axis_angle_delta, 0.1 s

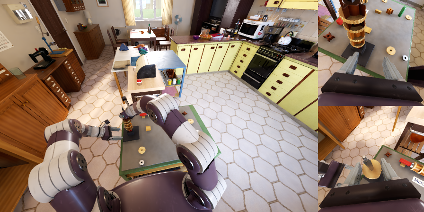R 573 136 289, 54 47 -70, 66 -75 0, 57. L 494 200 160, 19 -69 -69, -96 -26 0, 71. Base. Camera 24 -14 878, 69 -14 -71, -19 -98 0

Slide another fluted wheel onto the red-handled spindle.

right position: -0.1 0.0 -2.2; rotation: 0.50 -0.86 0.11 0.2; gripper: 4.9
left position: 0.0 0.0 0.0
base: 0.0 0.0 0.0
